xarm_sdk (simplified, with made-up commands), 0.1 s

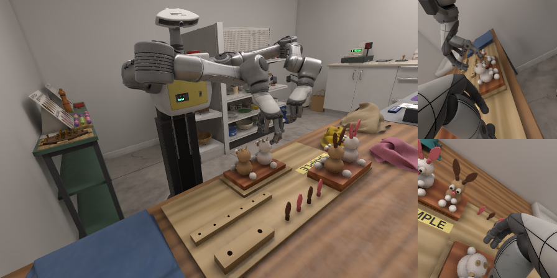R 578 62 160, -18 -1 -98, 96 -22 -17, 66, tips 12 10 134, 26 92 135, 7 92 136, -11 44 71. L 532 274 145, 0 0 -100, -26 96 0, 9, tips 17 -33 122, 18 -69 123, 7 -47 80, -11 -43 71. Base. Camera 1024 -452 441, -79 47 -39, 55 83 -9
right.set_servo_cartesian([578.3, 61.9, 160.2, -170.1, 2.8, 77.5])
right.set_gripper_position(544)
right.move_thumb(11.9, 9.7, 133.8)
right.move_index(25.8, 92.1, 135.3)
right.move_middle(6.7, 92.4, 135.6)
right.move_ring(-11.0, 43.8, 71.1)
left.set_servo_cartesian([532.4, 274.3, 145.0, -179.9, 0.1, -164.7])
left.set_gripper_position(73)
left.move_thumb(16.7, -32.6, 122.2)
left.move_index(18.0, -68.9, 123.4)
left.move_middle(7.0, -46.6, 80.0)
left.move_ring(-10.6, -43.3, 71.4)
base.move(0.0, 0.0, 0.0)

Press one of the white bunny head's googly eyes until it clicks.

right.set_servo_cartesian([577.5, 61.9, 157.3, -170.2, 2.7, 77.5])
right.move_thumb(11.8, 9.0, 133.6)
right.move_index(25.8, 92.3, 135.2)
right.move_middle(6.6, 92.6, 135.7)
right.move_ring(-11.0, 43.8, 71.2)
left.set_servo_cartesian([532.3, 274.6, 144.9, -179.9, 0.1, -164.7])
left.move_thumb(16.1, -32.1, 122.1)
left.move_index(17.9, -68.7, 123.3)
left.move_middle(7.0, -46.7, 80.3)
left.move_ring(-10.6, -43.3, 71.5)
base.move(-0.1, 0.0, 0.0)
